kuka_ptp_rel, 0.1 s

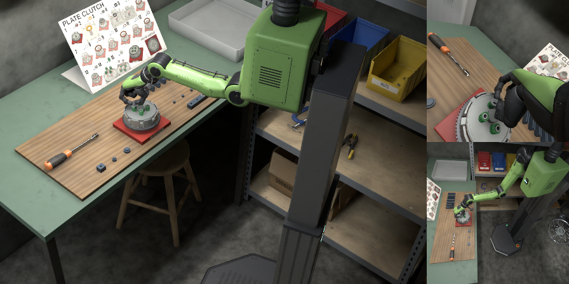R joints 17 2 80 -60 3, 586 -175 964, 0 0 -100, 100 -6 0, 0, tips 14 36 107, 23 53 109, 7 45 70, -10 42 62. Torso joints 928. Base. Camera -224 1238 2317, 24 -68 -69, -93 -37 4

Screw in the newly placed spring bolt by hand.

PTP_REL {A1 -0.01, A2 -0.07, A3 0.04, A4 -0.03, A5 -0.04}
